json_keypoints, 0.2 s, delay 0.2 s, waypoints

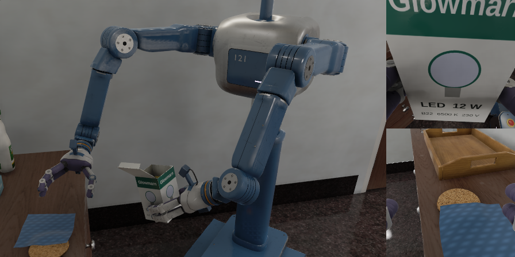R 702 -310 110, 83 46 -31, 50 -86 6, 114, tips 0 -66 145, 12 65 146, -12 65 147. L 626 -34 131, -1 -85 -53, -100 0 1, 66, tips 0 43 145, 12 -40 147, -12 -40 146. Camera 1254 378 677, -81 -43 -40, -49 87 4
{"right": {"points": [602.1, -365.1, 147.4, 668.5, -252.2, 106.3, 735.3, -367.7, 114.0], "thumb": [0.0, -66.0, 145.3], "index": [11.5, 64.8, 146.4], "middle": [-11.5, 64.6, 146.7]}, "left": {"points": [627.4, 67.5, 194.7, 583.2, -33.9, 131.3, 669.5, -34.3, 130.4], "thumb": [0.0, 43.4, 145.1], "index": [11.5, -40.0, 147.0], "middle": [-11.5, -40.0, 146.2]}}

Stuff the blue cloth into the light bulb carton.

{"right": {"points": [607.9, -376.7, 105.6, 705.7, -289.4, 64.6, 735.0, -419.4, 75.7], "thumb": [0.0, -66.2, 145.3], "index": [11.5, 65.0, 146.3], "middle": [-11.5, 64.8, 146.6]}, "left": {"points": [627.6, 67.7, 194.5, 590.9, -34.0, 131.5, 662.1, -34.4, 130.8], "thumb": [0.0, 37.7, 145.1], "index": [11.5, -34.3, 145.8], "middle": [-11.5, -34.8, 145.8]}}
